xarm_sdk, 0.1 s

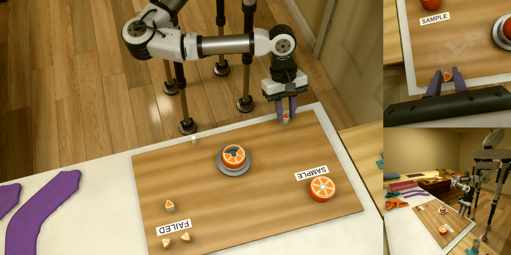R 684 -15 54, 43 -5 -90, -10 -99 0, 26. Camera 1145 -407 963, -50 13 -85, 37 92 -8
arm.set_servo_cartesian([684.0, -14.9, 53.9, 179.7, -25.6, -5.9])
arm.set_gripper_position(198)

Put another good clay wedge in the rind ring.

arm.set_servo_cartesian([684.0, -14.8, 54.1, 179.7, -25.6, -5.9])
arm.set_gripper_position(147)
